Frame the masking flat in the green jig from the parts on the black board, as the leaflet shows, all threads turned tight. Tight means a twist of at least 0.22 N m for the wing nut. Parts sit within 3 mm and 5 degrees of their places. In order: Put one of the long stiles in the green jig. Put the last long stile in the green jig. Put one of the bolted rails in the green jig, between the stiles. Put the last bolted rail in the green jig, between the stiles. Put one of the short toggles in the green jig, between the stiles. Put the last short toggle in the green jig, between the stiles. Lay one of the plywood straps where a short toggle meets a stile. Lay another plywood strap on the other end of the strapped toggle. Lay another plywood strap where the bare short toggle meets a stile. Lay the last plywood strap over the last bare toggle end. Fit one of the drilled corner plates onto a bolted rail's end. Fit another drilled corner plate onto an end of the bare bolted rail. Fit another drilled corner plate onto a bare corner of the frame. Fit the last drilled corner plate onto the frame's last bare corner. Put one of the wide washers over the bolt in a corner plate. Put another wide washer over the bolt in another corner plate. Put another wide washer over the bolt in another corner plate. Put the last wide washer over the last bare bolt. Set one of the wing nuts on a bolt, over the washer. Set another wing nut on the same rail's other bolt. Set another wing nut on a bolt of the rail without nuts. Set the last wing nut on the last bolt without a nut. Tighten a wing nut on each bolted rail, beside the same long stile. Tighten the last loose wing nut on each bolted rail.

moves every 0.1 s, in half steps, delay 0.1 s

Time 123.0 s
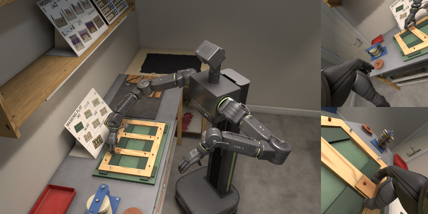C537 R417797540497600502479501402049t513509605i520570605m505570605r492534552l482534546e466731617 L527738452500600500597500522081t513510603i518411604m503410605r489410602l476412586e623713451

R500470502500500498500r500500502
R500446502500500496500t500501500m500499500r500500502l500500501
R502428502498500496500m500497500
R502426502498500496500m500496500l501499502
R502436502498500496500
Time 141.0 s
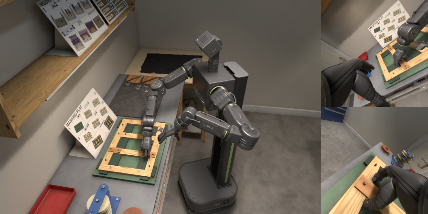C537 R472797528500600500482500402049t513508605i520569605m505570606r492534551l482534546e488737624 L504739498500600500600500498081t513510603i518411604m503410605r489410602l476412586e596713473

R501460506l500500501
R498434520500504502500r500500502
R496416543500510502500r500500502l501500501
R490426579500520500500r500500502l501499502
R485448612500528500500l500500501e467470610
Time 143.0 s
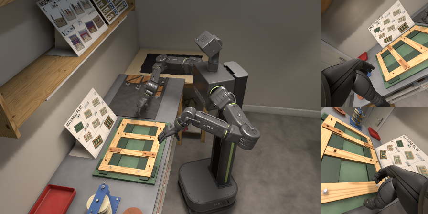C537 R458782615500600500419500442048t513509605i520569605m505570606r492534555l482533550e498726701 L504738498500600500600500498081t513510603i518411604m503410605r489410602l476412586e596713473

R478500645500538500500
R478500645500538500500
R480500645500536500500
R492500645502536500500
R506498644502536500500
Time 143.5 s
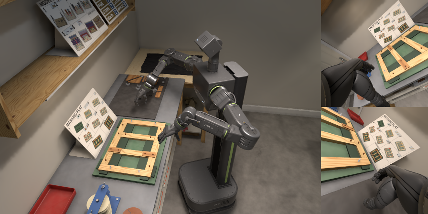C537 R454782644500600500406500465048t513509605i520569605m505570606r492534555l482533550e514720715 L504738498500600500600500498081t513510603i518411604m503410605r489410602l476412586e596713473

R530498638502536500500
R553498631500536500500
R573498625500534500500
R584500618500532500500
R590500616502532500500
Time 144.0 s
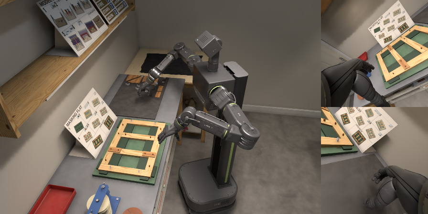C537 R460782672500600500401500490048t513509605i520569605m505570606r492534555l482533550e535713725 L504738498500600500600500498081t513510603i518411604m503410605r489410602l476412586e596713473

R592500613502532498500e620458512
R590506612500532498500
R587516608500530498500
R571544585500524500500
R550570559500516500500
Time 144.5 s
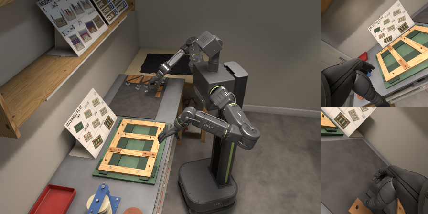C537 R478783695500600500401500512048t513509605i520569605m505570606r492534555l482533550e559704727 L504738498500600500600500498081t513510603i518411604m503410605r489410602l476412586e596713473

R527578531
R512566515
R504542504
hold
hold
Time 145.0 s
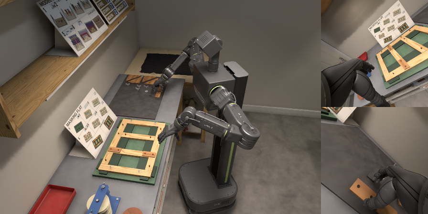C537 R484796703500600500402500519048t513509605i520569605m505570606r492534555l482533550e560707728 L504738498500600500600500498081t513510603i518411604m503410605r489410602l476412586e596713473

hold
hold
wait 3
R502500498
hold
hold
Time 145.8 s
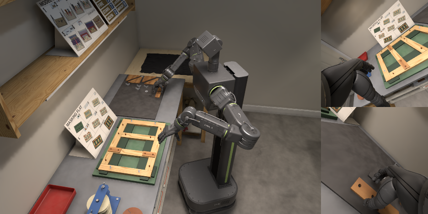C537 R484796703500600500402500519048t513509605i520569605m505570606r492534555l482533550e560707728 L504738498500600500600500498081t513510603i518411604m503410605r489410602l476412586e596713473

hold
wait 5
R502514500
R502528500500502500500
R502536500
R500534498
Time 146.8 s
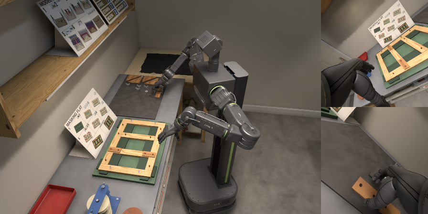C537 R484798703500600500402500519048t513509605i520569605m505570606r492534555l482533550e559708728 L504738498500600500600500498081t513510603i518411604m503410605r489410602l476412586e596713473

R500524500
hold
hold
hold
hold
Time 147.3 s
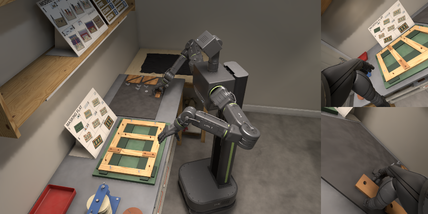C537 R484803702500600500402500520048t513509605i520569605m505570606r492534555l482533550e556710728 L504738498500600500600500498081t513510603i518411604m503410605r489410602l476412586e596713473

Rt500505500i500495500m500495500
hold
Ri500495500m500495500
Rt500504500i500495500m500494500
Rt500504500i500495500m500494500
Ri500495500m500494500
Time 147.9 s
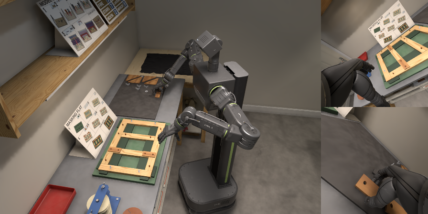C537 R484803702500600500402500520038t513514605i520564605m505564606r492534555l482533550e556710728 L504738498500600500600500498081t513510603i518411604m503410605r489410602l476412586e596713473

Ri500499500m500498499
Rt500510498i499497499m500496498r500500499l500500499
Rt501517497i499495499m500494498r500500497l501500498
Rt501518496i499493498m500493497
Rt501517496i499491498m500491497l501500498
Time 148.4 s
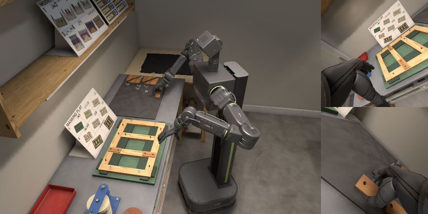C537 R484803703500600500402500520034t513515604i520562605m505562605r492534554l482533549e556710728 L504738498500600500600500498081t513510603i518411604m503410605r489410602l476412586e596713473

Rr500500498l501500498
Rr500500498
Rr500500498l500500498
R502492500
R502478500i500491499r500500498l500500498
R502452500
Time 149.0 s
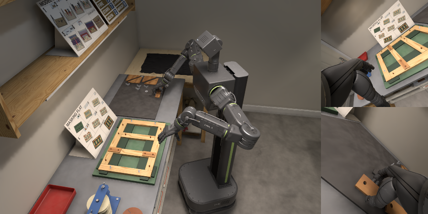C537 R484803702500600500402500520033t513516604i519562605m506562605r492534551l482533546e556710728 L504738498500600500600500498081t513510603i518411604m503410605r489410602l476412586e596713473

R502422498e540470496
R488402485502496500500r500501498l500501499e534466497
R466400461500486500500e506474497
R441418434500476500500e466490501
R421448411500470500500e424512502
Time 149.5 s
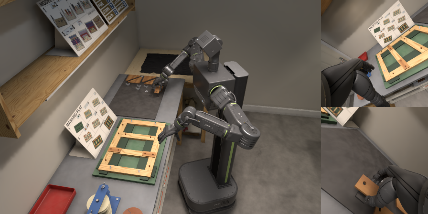C537 R482788700500600500402500518033t513516604i520561606m506562605r492534548l482534544e561705727 L504738498500600500600500498081t513510603i518411604m503410605r489410602l476412586e596712473

R407474399500466500500e393532497
R401490393500464500500m499491498r499501499l500501499e381544492
R406496387500462500500
R416496380500460500500
R439498371498456502500
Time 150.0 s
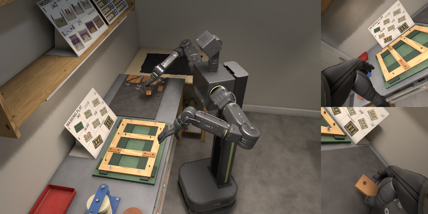C537 R464782681501600501400501495033t513516604i520561606m505562605r491535547l482535543e542710727 L504738498500600500600500498081t513510603i518411604m503410605r489410602l476412586e596712473

R470498362498454502500
R500498357498452502500
R522498355500452502500
R532498356500452502500
R538498357500454500500
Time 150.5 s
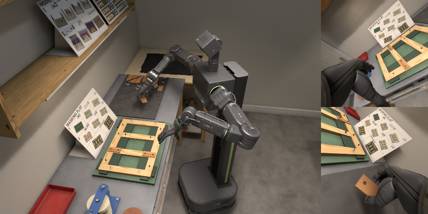C537 R457782653500600501407501463033t513516604i520561606m505562605r491535547l482535543e522718720 L504738498500600500600500498081t513510603i518411604m503410605r489410602l476412586e596712473

R540498357498454500500t502517497r500501500e422526446
R540498357498454500500
R540498355498452500500
R540500355500452500500
R542500357500452500500
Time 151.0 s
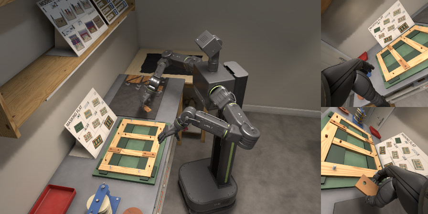C537 R464782624500600501424500435033t513516605i520561606m505561605r491536547l482535543e506724709 L504738498500600500600500498081t513510603i518411604m503410605r489410602l476412586e596712473

R540498357498452500500e422518401
R540498357498452500500
R540498357498452500500
R540498357498454500500
R542498357498454500500
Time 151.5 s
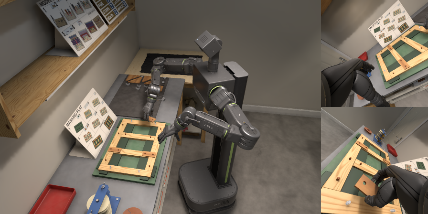C537 R472782594500600501450501413033t513516605i520561606m505561605r491536547l482535543e490728688 L504738498500600500600500498081t513510603i518411604m503410605r489410602l476412586e596713473

R539510367498456500500
R533530386498462500500e473516388
R524546417498472500500
R514550454498484500500
R506540483
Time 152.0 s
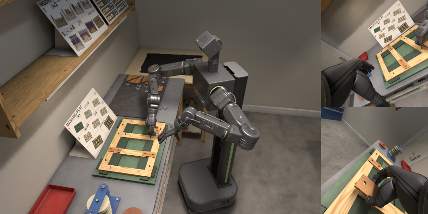C537 R479786568500600501477501403033t513516605i520561606m505561605r491536547l482535543e482731665 L504739498500600500600500498081t513510603i518411604m503410605r489410602l476412586e596713473

R502524498
hold
hold
hold
hold
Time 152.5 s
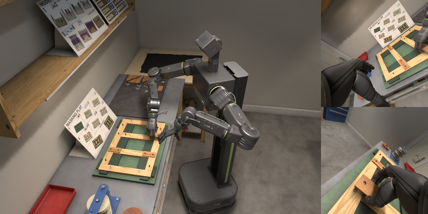C537 R479791565500600500480500402033t513516605i520561606m505561605r491536547l482535543e483734662 L504738498500600500600500498081t513510603i518411604m503410605r489410602l476412586e596713473

hold
hold
hold
R501498506
hold
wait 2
